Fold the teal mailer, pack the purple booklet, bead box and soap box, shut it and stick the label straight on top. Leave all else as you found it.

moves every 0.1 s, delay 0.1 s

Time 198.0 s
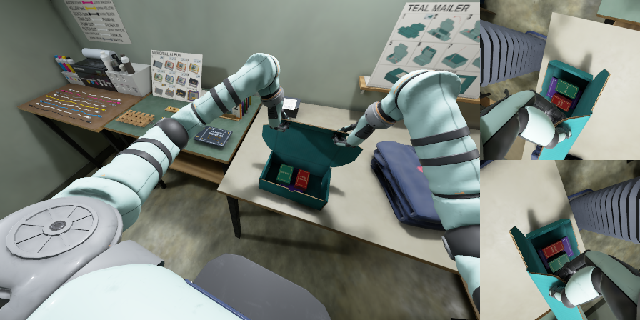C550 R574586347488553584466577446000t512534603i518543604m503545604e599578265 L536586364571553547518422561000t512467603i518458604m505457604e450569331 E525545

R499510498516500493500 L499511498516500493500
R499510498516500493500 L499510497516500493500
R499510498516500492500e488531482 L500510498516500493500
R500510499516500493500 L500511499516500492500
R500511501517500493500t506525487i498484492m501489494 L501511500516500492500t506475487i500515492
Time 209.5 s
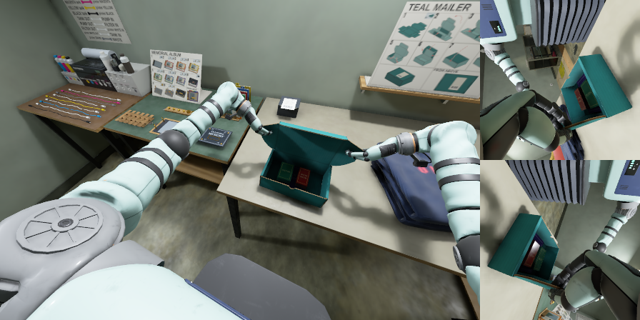C550 R592606344468566568410501456002t511532603i514543604m503550603e603581259 L522606376572566521473500596001t512470603i519460604m503451604e449577328 E525545

Rt504517493i502485493
R499498498500502499500t504521490i500483491m500496498 L500498498501499500500t503483494i497511495m501507498
R493498493500508499500t503514494i498488494m500498499 L499498490500492500500
R486499487500515500500 L499499480500485500500
R482498484501518501500t503517493i498487493m500498499 L500498475500482499500t504480491i497512493m500506497
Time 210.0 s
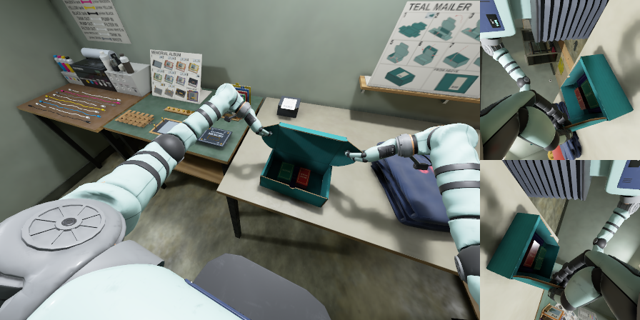C550 R590606343474567570407501464001t513531603i520541604m503549603e603584255 L522606373570567526465499594000t512470604i519461604m504453604e445580326 E525545

R481498486502518502500t503521491m500497499e496531473 L502498476500482498500t504476489i497513493
R482499491502517502500t503524489i496488493m500497499e491527480 L505499481500483497500t504473487i497514492
R484500496502517503500i499487492 L507500486499483497500i498516491
R485501498502518504500t506525488i499483492m500496499 L508500488499483496500i498518490
R486500498503518504500 L508500488499483495500t503476488i498519489m500501500
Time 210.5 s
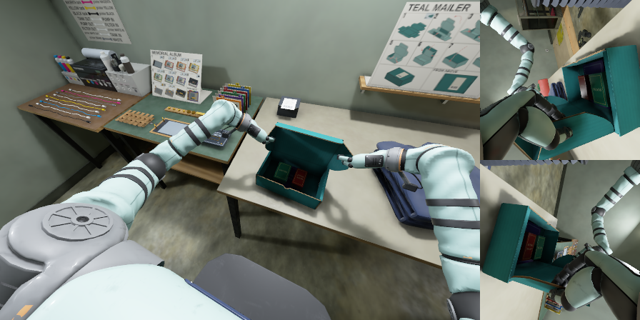C550 R583606338497565576400499498000t511531603i517540603m503547602e603600241 L524606364559565549435501576000t514468603i517458605m504457602e430590319 E525545

R486500497504517503500 L507500487500483495500i498520488
R486501497505517503500 L507501487501483495500
R486502498506517503500 L507502488501483494500
R487503498507516503500 L507503488501485493500
R489506494509510502500 L504506487504490492500
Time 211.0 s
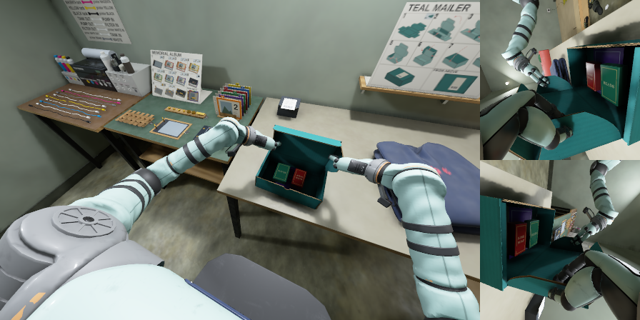C550 R577607337519559579405491530000t512531603i518539604m503545602e594611233 L527607359546559566415509551000t514468603i518458605m504457602e426598312 E525545

R491510490511504501500 L500510486507496491500
R492513487513497499500 L496513484509503490500
R494516485514492498500e492510471 L494516483511509490500t501476488
R496521484514491496500i498482489 L493519485512511492500
R497524485514491494500 L492522487513510493500
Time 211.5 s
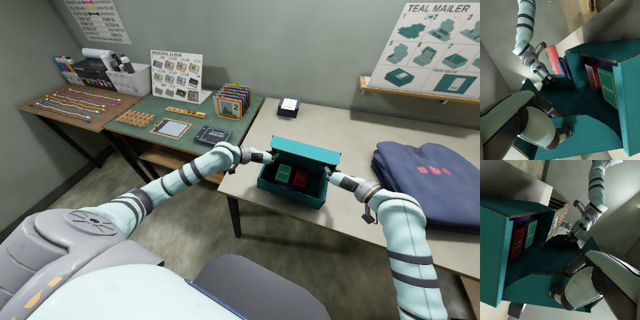C550 R573613331518539590405484526000t512532603i518541605m503544602e585620220 L525613352556538573418516555000t513468603i518458605m504457603e420607300 E525545

R498526486514490493500 L492525490514509495500e490505487
R500525488512491493500 L493523492513508496500e504522473
R501516493507495496500t506522489m501497498 L497513494508505497500e508520478
Le505507492
Rt507521490i498479488
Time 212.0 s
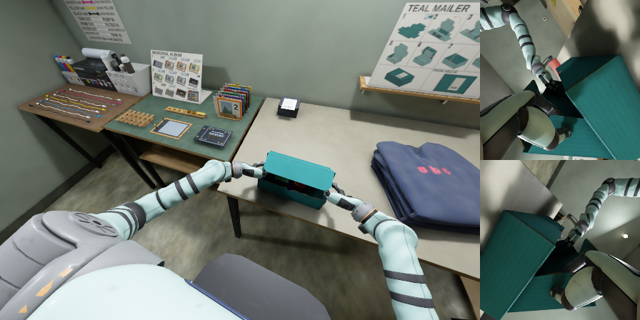C550 R572622326509518598401490510000t511534602i517542605m504545602e583622210 L522622347567519572426510567000t512467602i518458605m503456603e416611291 E525545

R500502499 L502500500
hold
hold
R501499499500500500500
hold
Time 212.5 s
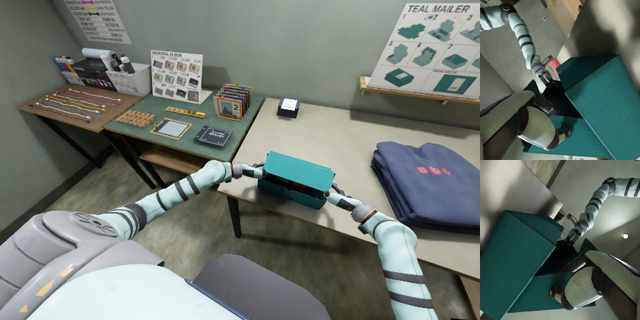C550 R572622326509518598401490511000t512533602i518542605m504545602e583623210 L522623348567518572426510567000t512467602i518458605m503456603e417612290 E525545

R500500499
hold
R500499499500500500500 Lt504478489i498521487m500502499
hold
R500499499
Rt506521491m500495498
hold
R500499499500500500500
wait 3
R500500499t504513495i498487494m500497498
R499502499499499500500t501502499i500498499m500499500
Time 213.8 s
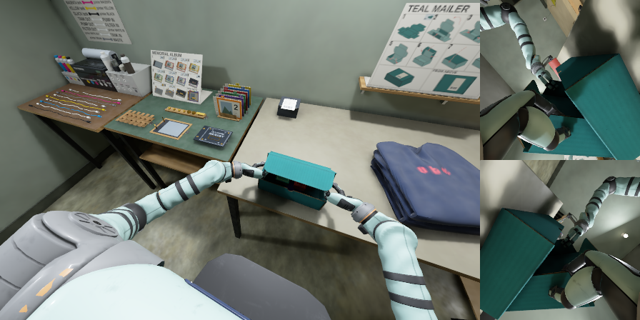C550 R572621326510517598401490512000t513533603i518542605m504545602e582623209 L522622348567518572426510567000t512467602i517458605m503456603e416612290 E525545

R499504499498499500500t500499500i500501500m500501500
Rt500499500i499502500m500502500
Rt501499500i500502500m500503500
R500499500500499500500t502499500i500503500m500503500
Rt502493500i499511500m500509501
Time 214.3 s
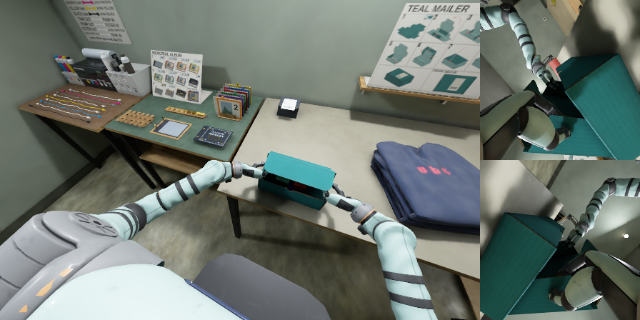C550 R572623326509519598401490511002t511530603i519544605m504546602e583623210 L522623348567518572426510567000t512467602i517458605m503456603e416612290 E525545

R500499499t502485500i499515500m500515502
Rt502478500i499518500m500518502
Rt501477500i500521500m499520502 L501500499
Rt500488500
Rt499496500m499507500
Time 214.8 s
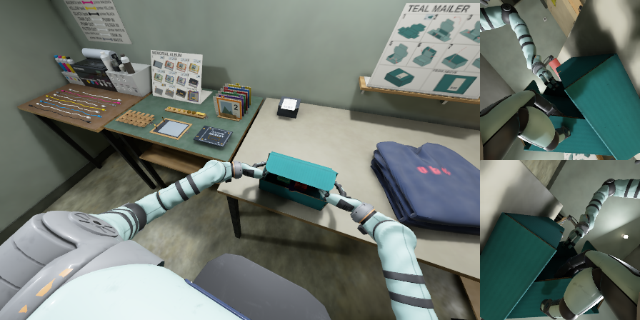C550 R572623326508519598401490510043t514510604i518563605m504566605e583622210 L522622348567519572426510567000t512467602i517458605m503455603e416612290 E525545

Rm500501500
hold
hold
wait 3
R498500496
R493503487
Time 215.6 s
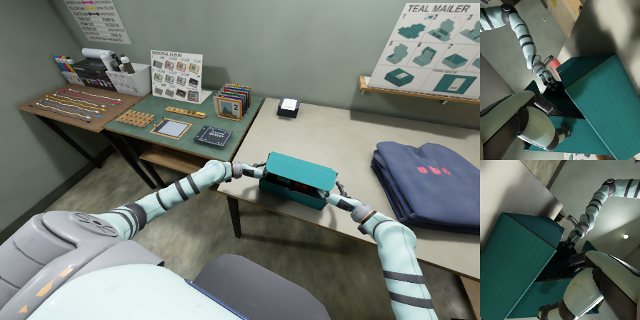C550 R572623325508519598401490510055t512505604i518573605m503573605e583622210 L522622347567519571426510567000t511467602i517458605m503455603e416612290 E525545

R490504479499501500500
R494503477497502500500 Lt505479490i498522487
R505500478494503501500
R521495481489505503500
R531490484485507504500e525488490
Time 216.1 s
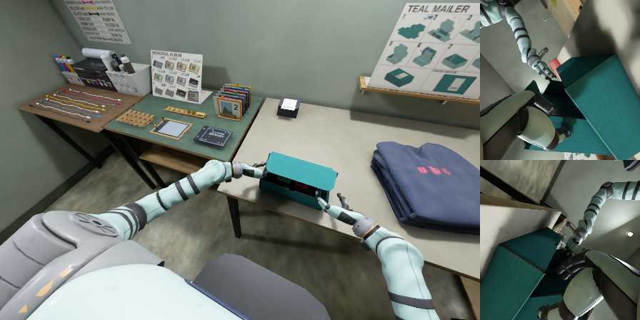C550 R570625316511524596401490514055t512505604i518573605m503573605e582623200 L522622348567518571426510567000t512467602i518458605m503455603e416612291 E525545

R530487487484509504500
R524485491485510505500
R514481496487511506500
R506478500488512506500
R501477502488513507500e504500520
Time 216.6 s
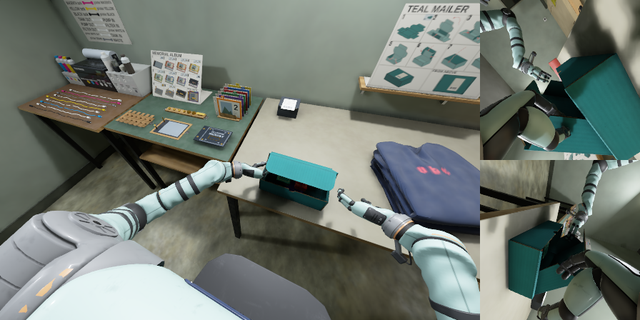C550 R584618310525553581407488536055t512505604i518573605m503573605e594617198 L522622348567518571426510567000t512467602i518458605m503455603e416612291 E525545

R499476503488514507500e503500525
R499475504488514507500e506497529
R499476504489514507500
R499476504489514507500
R497477504489513508500
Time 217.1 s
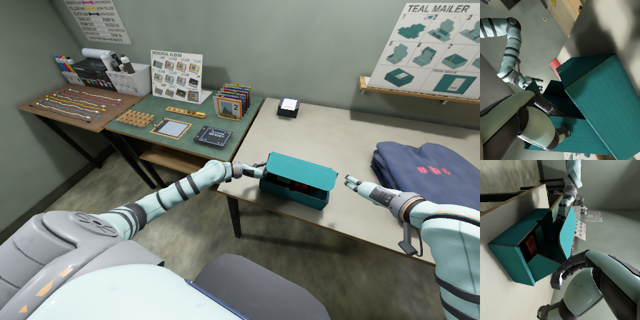C550 R585606311536573559422489561055t512505604i518573605m503573605e597615212 L522622348567518571426510567000t512467602i518458605m503455603e416612291 E525545

R494479506489513508500
R488482509490514509500
R480487512491514509500
R478491512493512508500
R487495506
